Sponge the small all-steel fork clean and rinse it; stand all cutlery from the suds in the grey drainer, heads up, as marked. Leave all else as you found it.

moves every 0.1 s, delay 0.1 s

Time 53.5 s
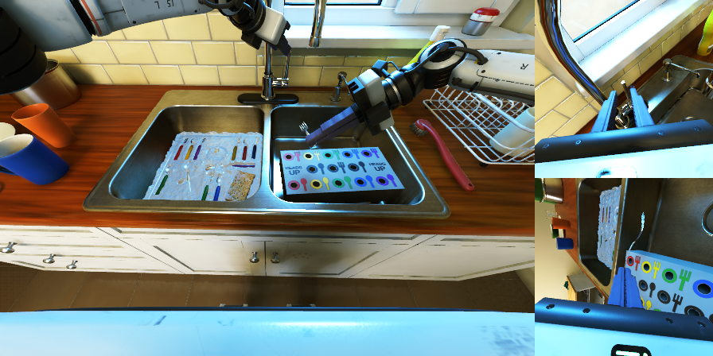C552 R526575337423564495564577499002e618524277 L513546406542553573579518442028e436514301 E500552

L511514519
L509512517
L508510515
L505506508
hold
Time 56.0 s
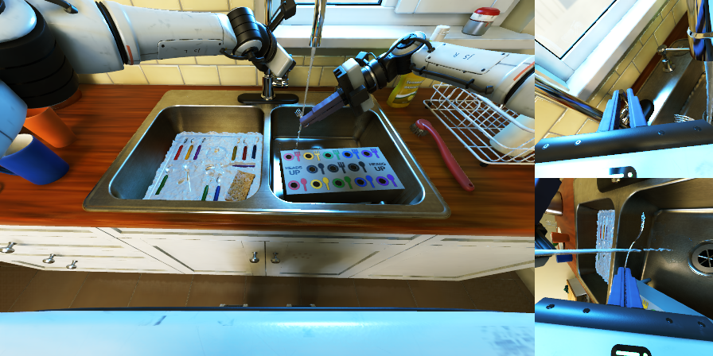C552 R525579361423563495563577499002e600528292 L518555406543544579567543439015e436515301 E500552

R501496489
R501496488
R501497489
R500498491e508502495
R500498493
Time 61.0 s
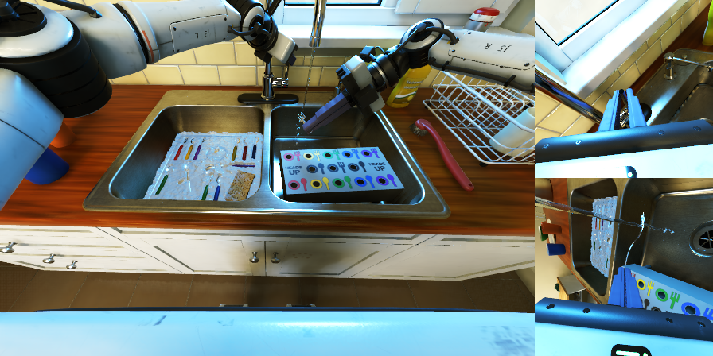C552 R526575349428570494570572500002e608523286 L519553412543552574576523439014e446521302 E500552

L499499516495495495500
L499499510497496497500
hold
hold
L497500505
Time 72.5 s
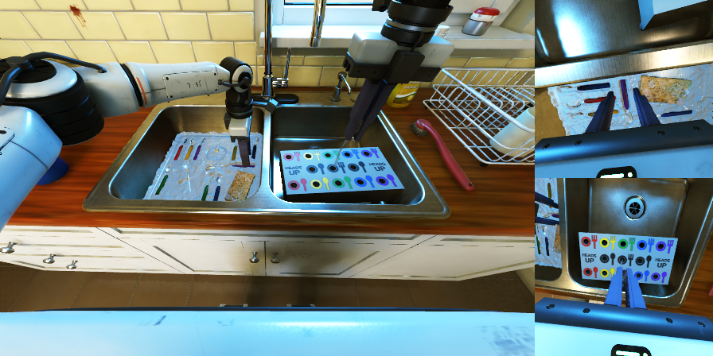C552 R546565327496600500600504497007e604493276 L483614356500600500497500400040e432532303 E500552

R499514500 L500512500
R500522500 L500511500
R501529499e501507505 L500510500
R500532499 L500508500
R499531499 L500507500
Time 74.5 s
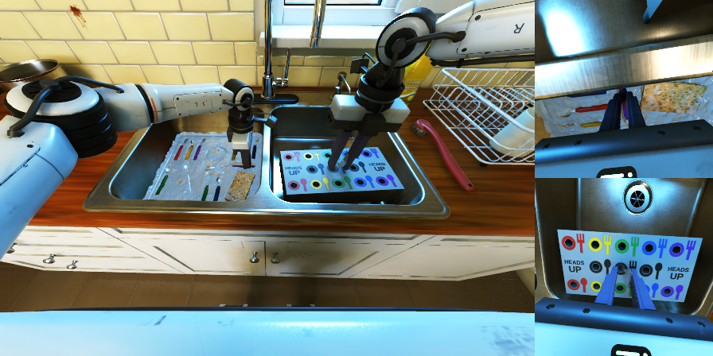C552 R546585327496600500600504497027e605500280 L482619356500600500500500400012e432535303 E500552

R501478500e499490494 L489453497499482504500
R501477500 L483451496497471506500
R501477500 L484456493495465507500
R500478500 L489465490494463507500
R497479501500499502500 L496476488492463507500
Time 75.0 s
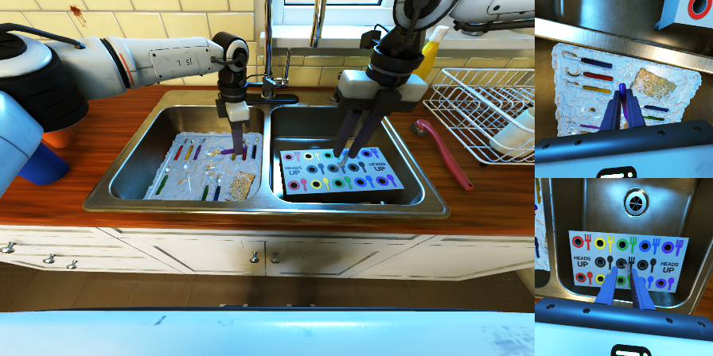C552 R547574327496600500600504497026e605496277 L476596354492599493545497411012e432522302 E500552

R493480502500497504500 L500484486491463505500
R488485503500496507500 L503488485491463504500
R483488504501495509500 L504488485491463504500
R482489504501494510500e502503500 L505488485491463505500e506497500
R481489504501494511500e501503501 L505488486491463505500
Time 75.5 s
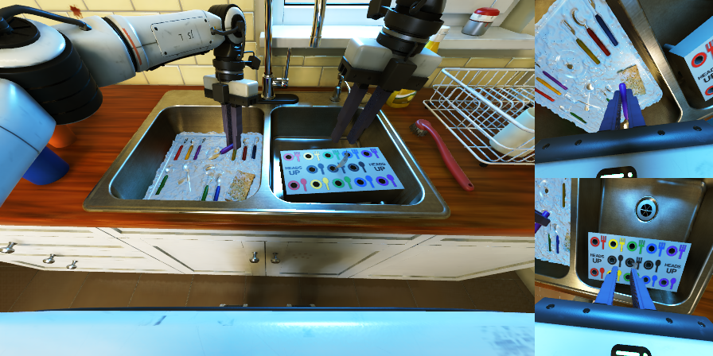C552 R540565328484599500599516504027e606496276 L477588346496596471593493464012e438521302 E500552

R481488504501494510500 L505487486491463504500
R482488504501494510500 L505488487491463503500
R482489504501494510500 L506488488492464501500
R482489503500494511500 L507488489493465498500
R481488503500494511500 L508488490494466494500
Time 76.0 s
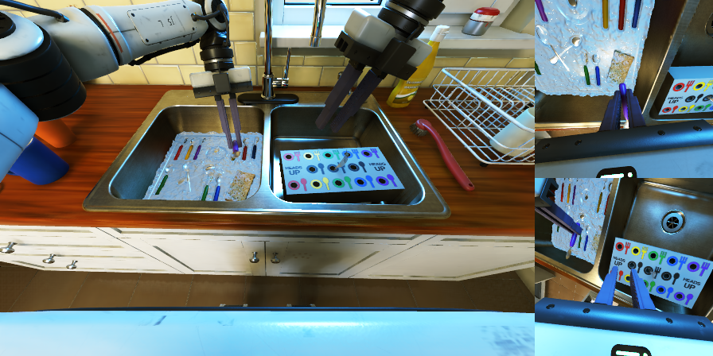C552 R529557331463593498591537517027e606500278 L480580338520589460591498541012e427519301 E500552

R481488503501494510500 L508488491495466492500
R481488503501494510500 L507488492495467492500
R482488503501494510500 L507488493495467492500e455495480
R482489504501494510500 L507489494495467493500e457494476
R482488503501494510500 L506489494495468493500e460495474
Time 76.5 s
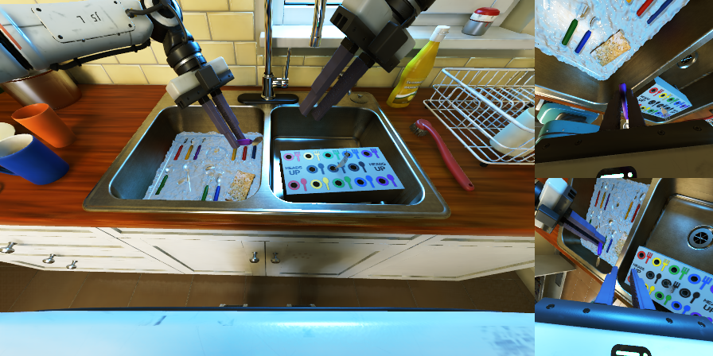C552 R520551332447585494581552527027e605504282 L484574334551582474553493585012e401517291 E500552

R482488503501494510500 L505488495496468492500
R482488503501494511500 L505488495496467492500
R482487503500494511500 L504488495495467492500
R482490503500495510500e493505507 L503489496495470493500
R480504500501497506500 L502493497497482496500
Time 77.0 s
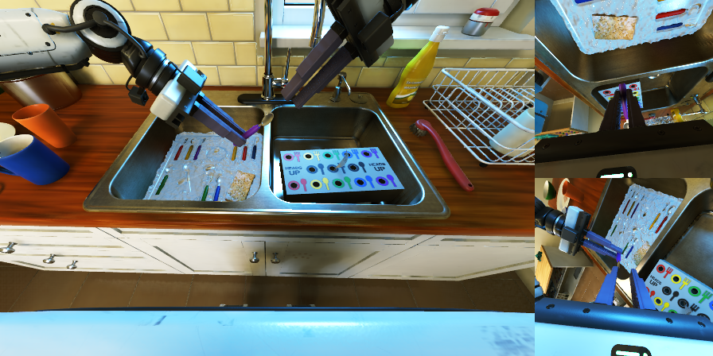C552 R509545334433573488565566536027e602508286 L487568331569572507492498600012e384513275 E500552

R478517497
R477523496500500500500
R479522496
R487513497
hold
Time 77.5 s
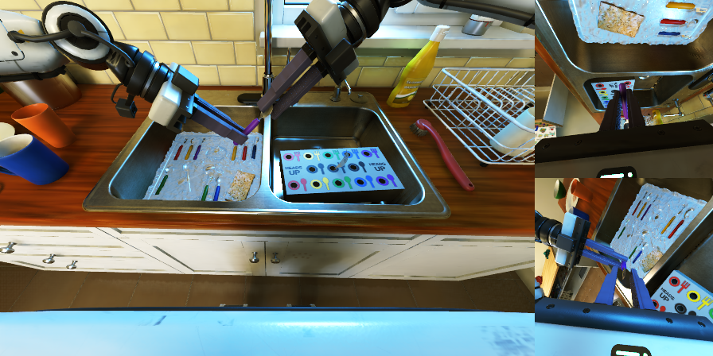C552 R498554332431571487563568538026e599511289 L487566330569571513482500598012e383512273 E500552

hold
hold
R500500500500500500474
hold
hold
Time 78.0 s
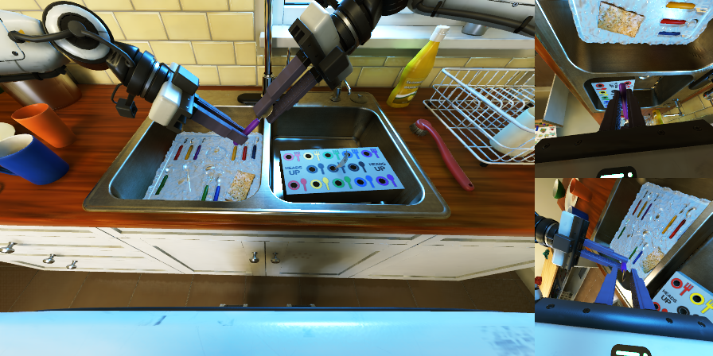C552 R497554332431571487563568538026e599511289 L487566330569571513482500598012e383512273 E500552

hold
hold
hold
hold
hold
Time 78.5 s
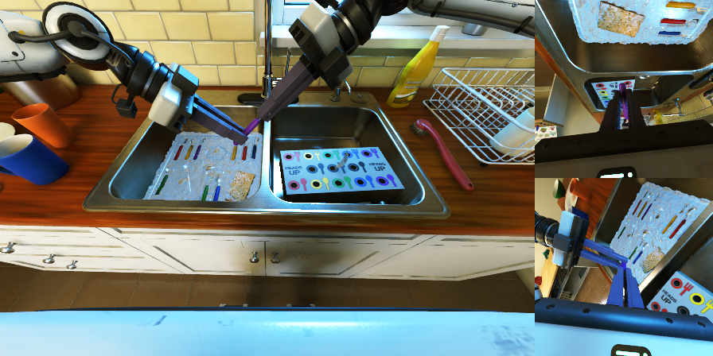C552 R497554332431571487562568538004e599511289 L487566330570571513482500598012e383512273 E500552

L500500501500500500528
hold
L500500500
R500500500
hold
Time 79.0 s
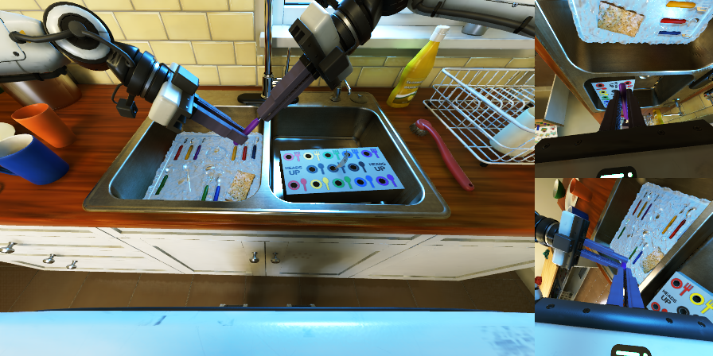C552 R497554332431571487563568538004e599511289 L487566330570571513482500598025e383512274 E500552

hold
R510499498500502497500 L491497501500502502500
R529497495500505491500 L475490503501507504500
R542496492499507487500e517480480 L468493507502515507500
R545496491499508486500e516480478 L470509513503522511500
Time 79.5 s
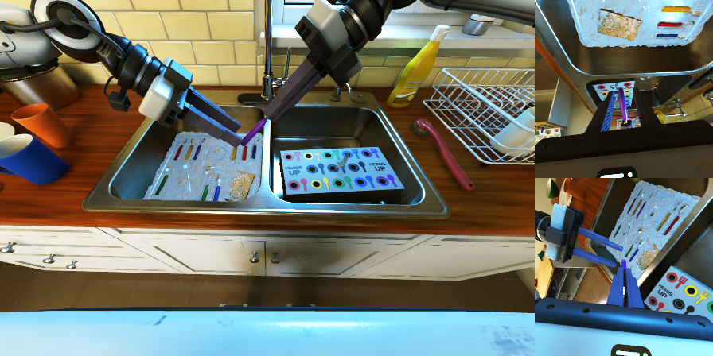C552 R506553331436577491570562534004e604507284 L480564332567573508490498599040e382513273 E500552

R545497491499507486500e514483479 L474522518503526513500
R546496491498507486500e513486480 L475525520503527514500
R546495491498508486500e511487481 L474525520504527514500
R545495491499508486500e510489482 L473525520504527514500
R545495491499507485500e509490483 L473526522505527514500
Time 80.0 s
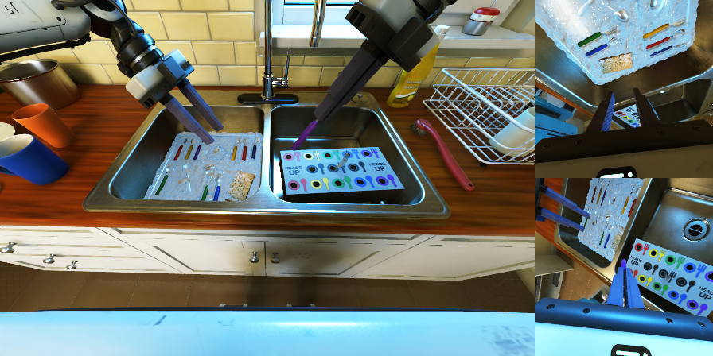C552 R534550325460591498590540519004e612499272 L463576343543589483545496589040e398515288 E500552

R546496490499507485500e507491484 L472526524507528513500
R545495490499507486500e507492484 L471526525510529512500
R545494490498508486500e506493485 L471526527513529510500
R545494490498508486500e506494486 L471526529514530508500
R545496490499507485500e506496487 L471527530515530507500
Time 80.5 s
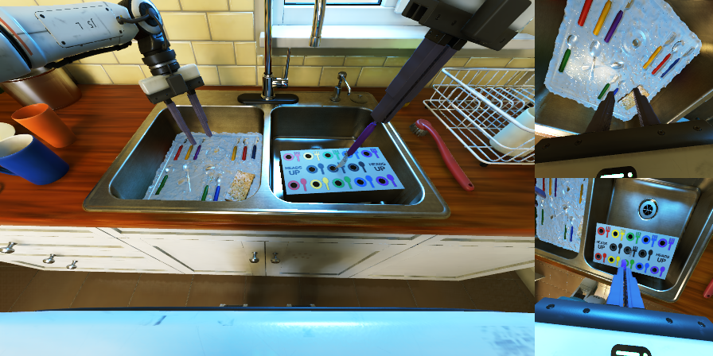C552 R557548320483598500598517506004e616495263 L449589355517597484583495556040e411520297 E500552

R540506492499506487500e507500490 L472526531516530507500
R529521494499505491500e508506493 L472526531516530507500
R516534497499503495500 L476530528513526506500
R506541499 L482538523510520505500
R501533500500500499500 L489533516507512503500
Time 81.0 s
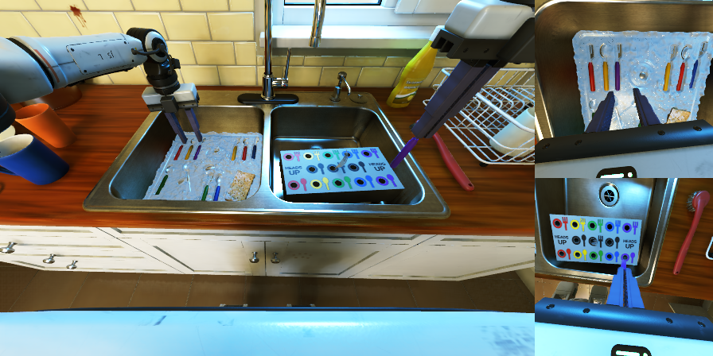C552 R573558317500600500600500497004e621500260 L435604371502600504600498505040e410527297 E500552

R500515500 L496516507
L499502502502501500500
hold
L500500500
hold
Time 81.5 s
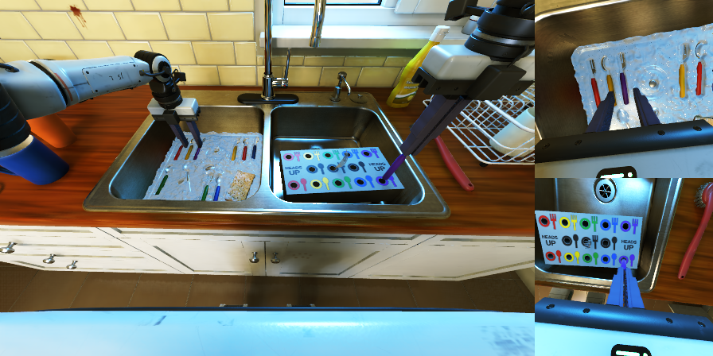C552 R573564317500600500600500497004e622501260 L433611373501600509600499497040e410529297 E500552

R499502500 L500504500500500500482
R499505500 L501511500
R500509500 L501516500
R501513500 L501515501
R500519500e502504500 L501513501
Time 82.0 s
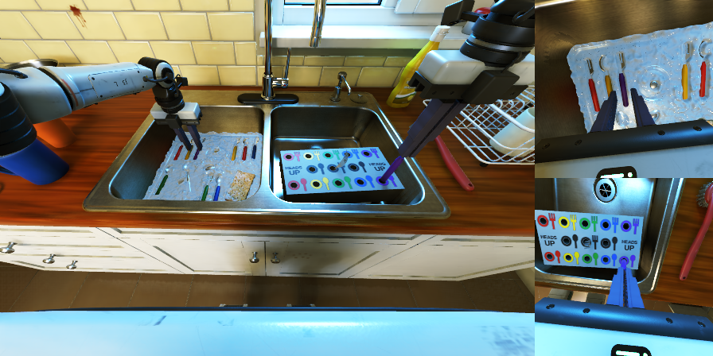C552 R573567317500600500600500497004e622503261 L433616373501600509600499497022e411532298 E500552

R500525500e502505501 L500511501
R500526501e503510504 L500510501
R500522500e505514504 L500510501
R500514500e504512502 L500508500
L500503500
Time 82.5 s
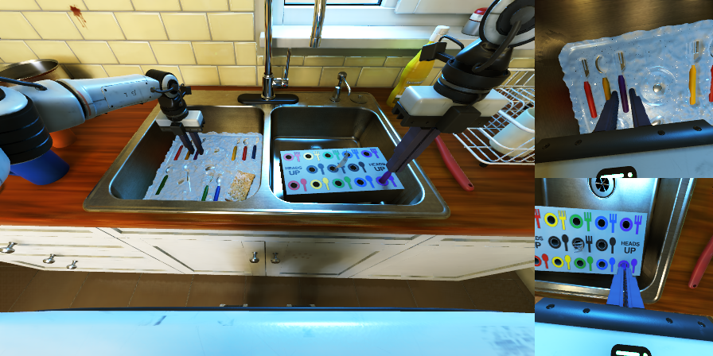C552 R573580317500600500600500497004e624508262 L433622374501600509600499497022e412536298 E500552

R500501500
hold
R500500500
R500500500500500500522 L500500500500500500478
hold
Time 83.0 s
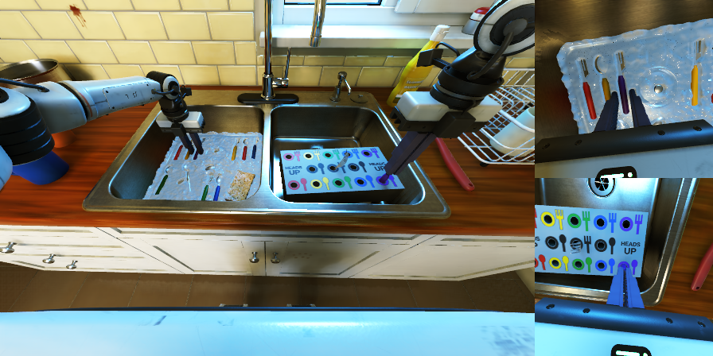C552 R573580317500600500600500497004e624508262 L433622374501600509600499497022e412535298 E500552

hold
hold
hold
hold
R500489500 L501490499501501500500
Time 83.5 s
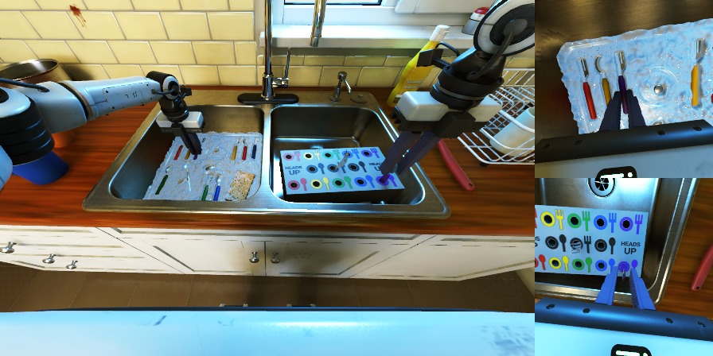C552 R573580317500600500600500497026e624508262 L433622374501600509600499497012e412535298 E500552

R500471500 L502473497502503500500
R493463501500500502500 L504459495506510499500
R482466504499500506500 L510453492511521497500e465470480
R471474507497501510500 L518452488514527495500e461472473
R461481510497501513500 L525456483514528493500
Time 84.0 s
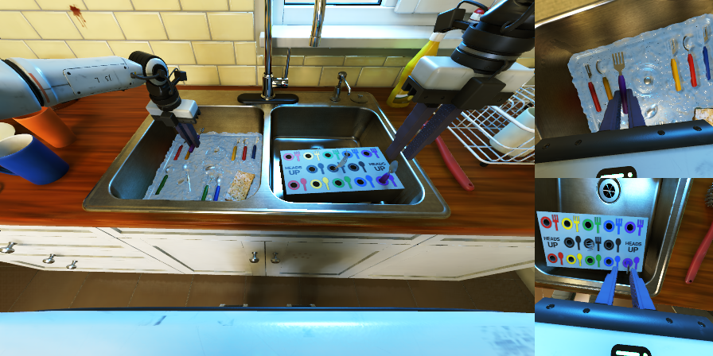C552 R567565319494600499600506497026e621503264 L437603371507597521597499474012e397522289 E500552

R457485511497501515500e487495515 L532462478512527491500
R456486512497501515500e487496515 L537468474510525490500
R456486512497501515500e487499516 L540472471508523489500
R457486512497501515500e488502516 L542475470507523489500
R457485512498501515500e488503515 L543476469508523489500
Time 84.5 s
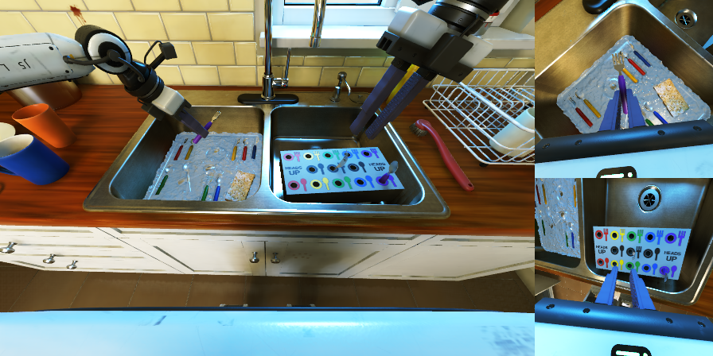C552 R543557325467594493594533494026e613502273 L456584357536588532573495432012e383521277 E500552

R457484511498501516500e488504515 L542476468508522488500
R457484511497501516500e488506515 L541475468507522488500
R457484512497501515500e486507517 L542475468507522489500
R457484513497501515500e486507516 L542476467507522489500
R457484512497501516500e486508515 L541475467508522489500
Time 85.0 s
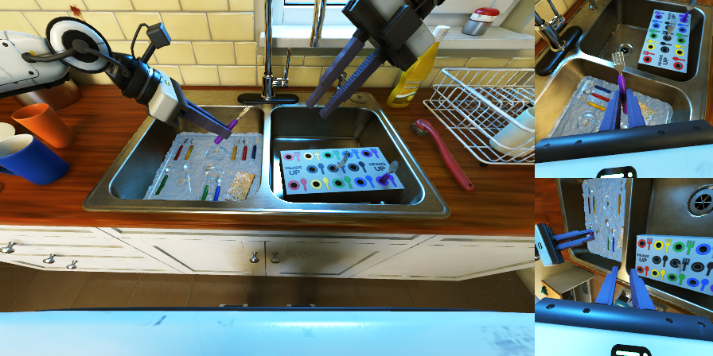C552 R519548331441580488581558489026e605505282 L480570339565573523537496407012e380524274 E500552

R462493508498501512500 L531481475506517491500
R470509501 L515491488502508495500
R475521497500501502500
R477524496
R483518497 L499500501500500500500
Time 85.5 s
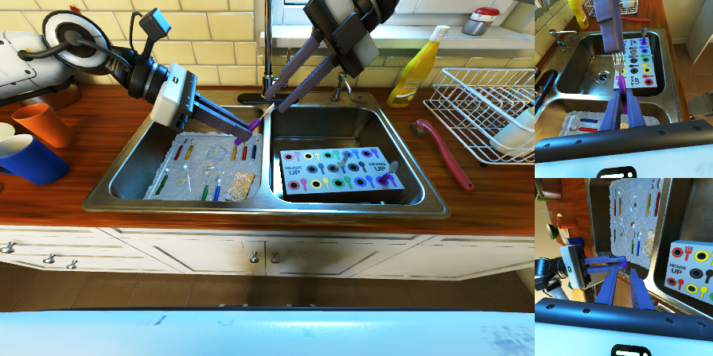C552 R501550333431571487572568487026e599509288 L490564331576564514518500402012e380526275 E500552

R493509498
L500500500
hold
hold
R500500500500500500474
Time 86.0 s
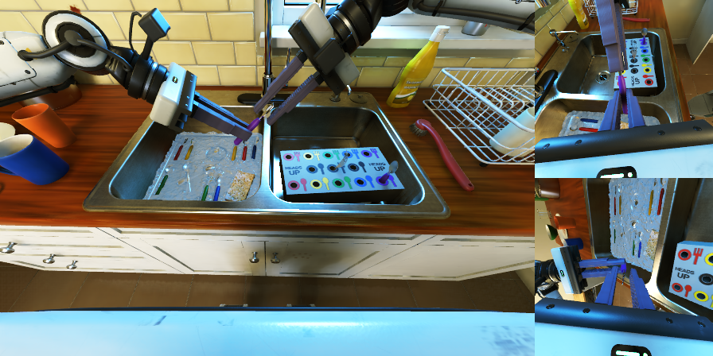C552 R498554332430571487572568487026e599510289 L490564331576564514518500402012e380526275 E500552

hold
hold
hold
hold
hold
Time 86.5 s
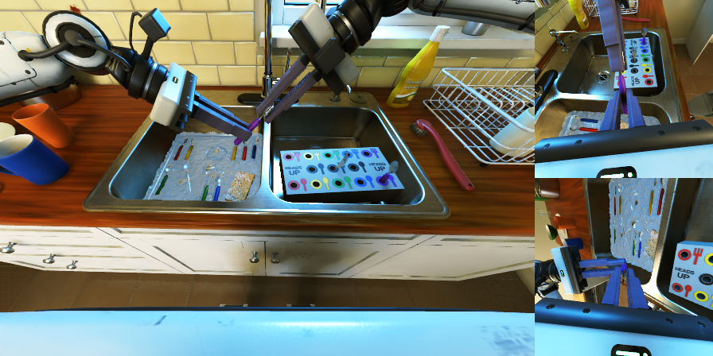C552 R498554332430571487572568487002e599510289 L490564331576564514518500402012e380526275 E500552

R500500500
hold
hold
hold
hold
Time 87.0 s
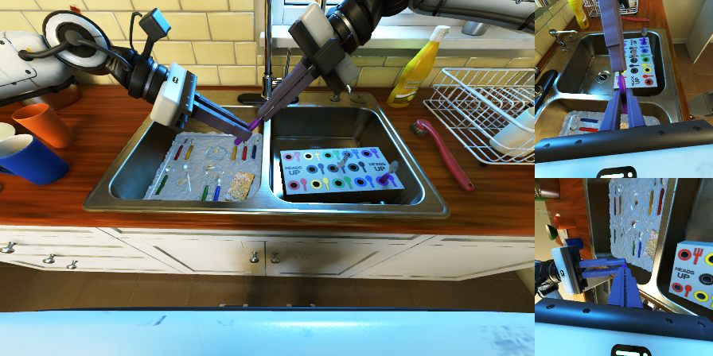C552 R498554332430571487572568487002e599510289 L490564331575564514518500402012e380526275 E500552

hold
hold
hold
L500500500500500500528
hold
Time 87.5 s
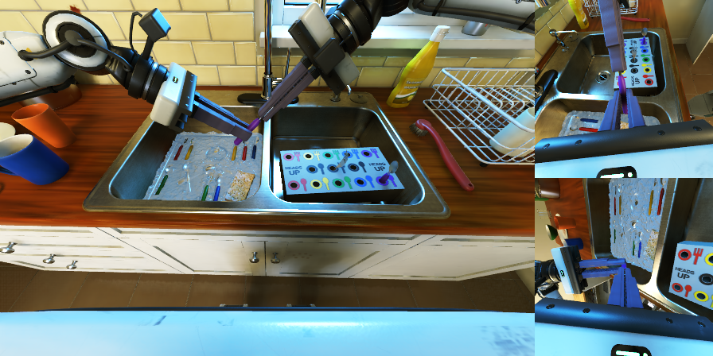C552 R497554332430571487572568487002e599510289 L490564331575564514518500402012e380526275 E500552

hold
hold
R501500500500500499500 L499500500
R517501502501499494500 L487498498497495502500
R538502505503499489500e506487491 L472496496494489506500
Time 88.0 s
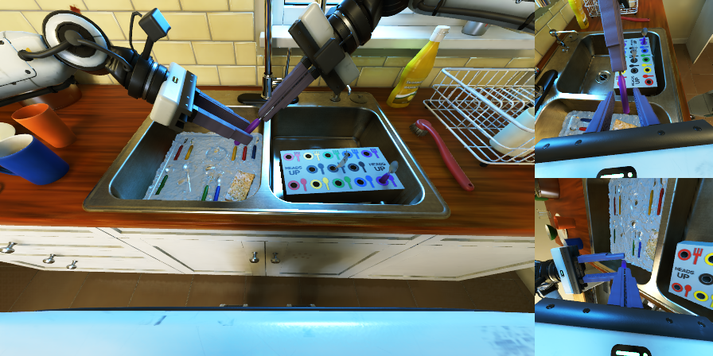C552 R499554332432572487573567487002e599509288 L489564331575565514519499402040e379526273 E500552

R549502506503499486500e508485488 L470507496490482509500
R551502506503499484500e506487489 L478524497486476511500
R551504507503499484500e505488490 L483534498485474513500
R552503507503499484500 L483535498485473514500
R552502506503499484500 L482534497485473514500
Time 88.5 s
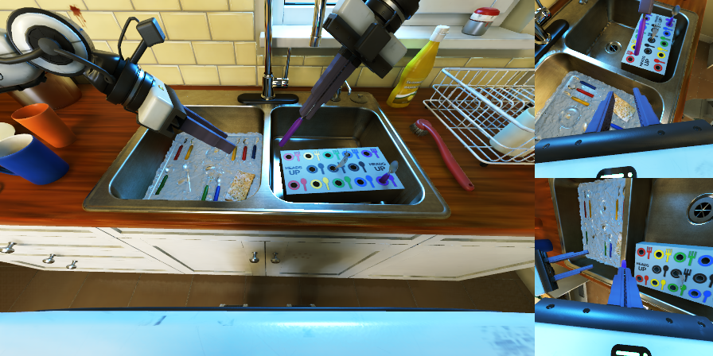C552 R526556336454588491589546492002e603502282 L476574329553582523557486419040e379519271 E500552

R551502506503499484500 L482534496484473513500
R551502507503499484500e503490491 L482533495484473513500
R551502507503499484500 L482533495485473513500
R551501506503499484500 L483533494485473513500
R550502506503499484500 L483533494485473513500e527495522
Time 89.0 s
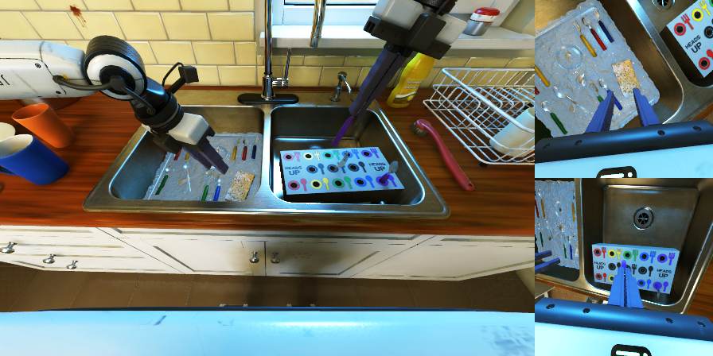C552 R554556339482598496598518495002e606498278 L466593327519597515592487464040e390515281 E500552

R542513505503499487500 L486538494487477512500
R530524504502499490500 L489544495491483509500
R516521503501499494500 L494532497495490505500
R504508501 L498512499
hold
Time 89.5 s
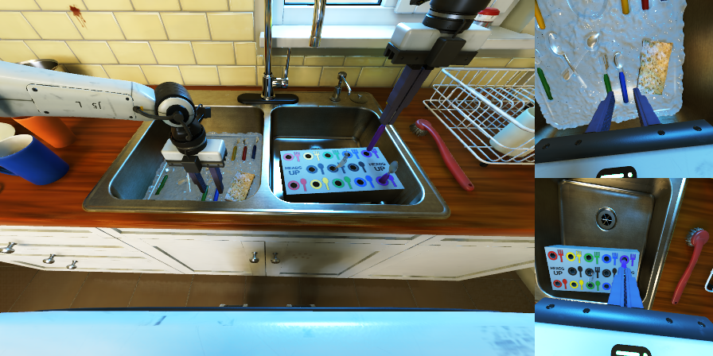C552 R571564342500600500600500497002e608500276 L460611324500600500600500497040e398518289 E500552

hold
hold
hold
R500500500
hold
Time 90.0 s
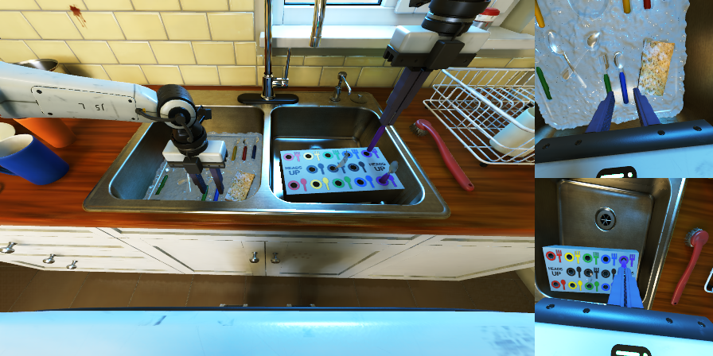C552 R571564342500600500600500497002e608500276 L460611324500600500600500497040e398518289 E500552

hold
hold
hold
hold
hold
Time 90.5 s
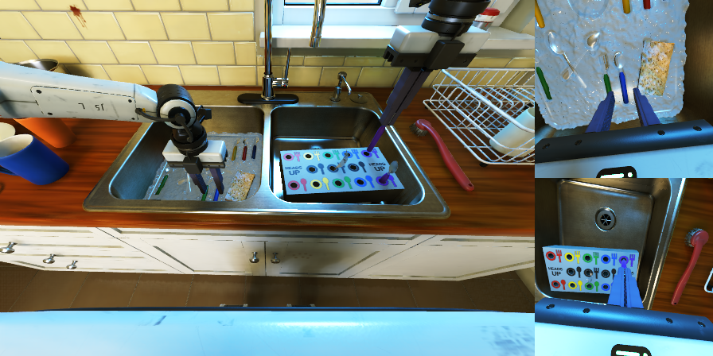C552 R571564342500600500600500497002e608500277 L460611324500600500600500497040e398518289 E500552

hold
hold
hold
hold
hold
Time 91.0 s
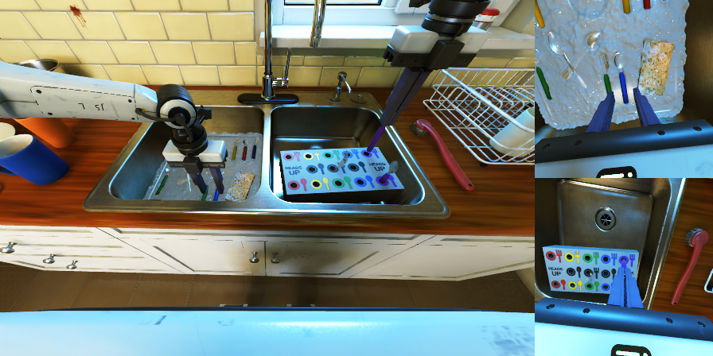C552 R571564342500600500600500497002e608500277 L460611324500600500600500497040e398518289 E500552

hold
R500503500 L500507501500500500483
R500507501e500499499 L501514501
R500512501 L501516500
R500515500 L500514500
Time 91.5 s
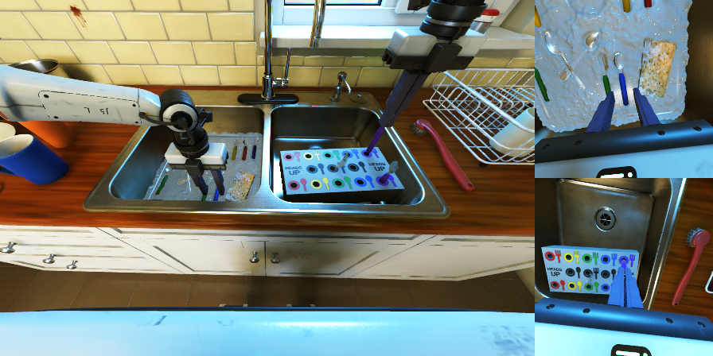C552 R571566342500600500600500498002e608500277 L460615324500600500600500497039e399520290 E500552

R500522500 L500512500
R500527500 L500510501
R500525500 L500509501
R500519500 L500509500
R500510500
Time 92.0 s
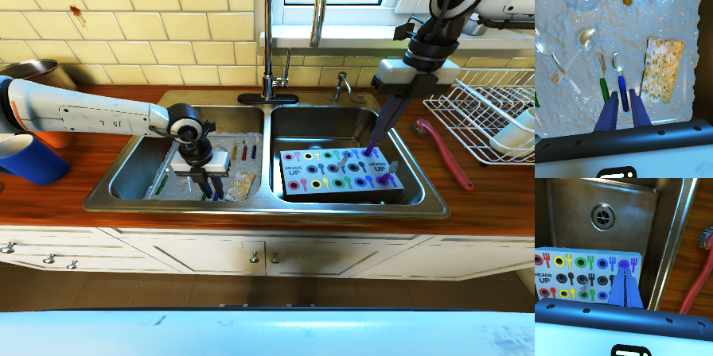C552 R571579342500600500600500497002e610505278 L460621324500600500600500497023e400523291 E500552

R500503500
L500500500
hold
hold
R500500500500500500524 L500500500500500500477
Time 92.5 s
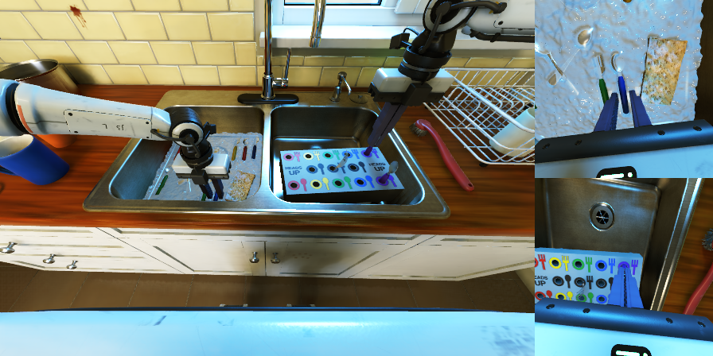C552 R571581342500600500600500497002e610506278 L460622324500600500600500497023e400523291 E500552

hold
hold
hold
hold
hold
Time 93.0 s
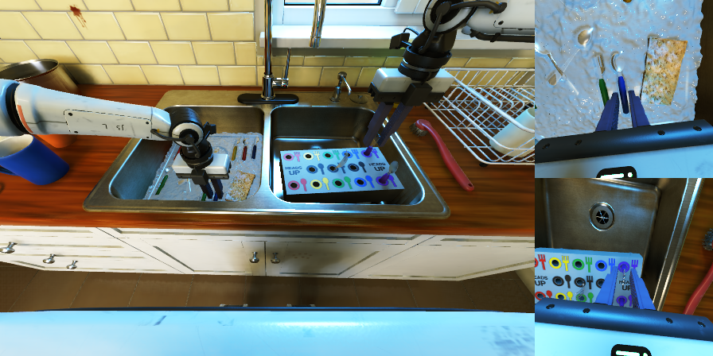C552 R571581342500600500600500497026e610506278 L460622324500600500600500497013e400523291 E500552

R500496500 L500497500
R500479500 L499482501501502500500
R497462500500500501500e495485495 L499465504503506499500
R484461498500497506500e495486496 L498455511509515498500e486478485
R469469497501494511500 L498452517513524496500e480478479
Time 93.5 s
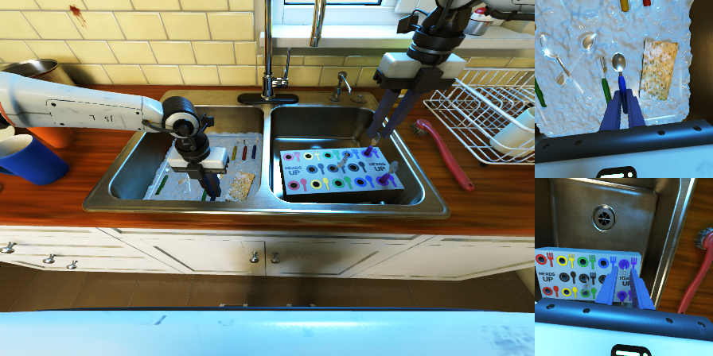C552 R570569342498600500600502498026e609501277 L460612326502600504599499490012e396517287 E500552

R459477496501492514500 L504454517515528494500
R453482495501490517500 L511458513514529492500
R450484495501490518500 L519462509513528490500
R450483495501490518500e497504506 L526466504511527488500
R450483495500490518500e495504507 L531469500510527487500
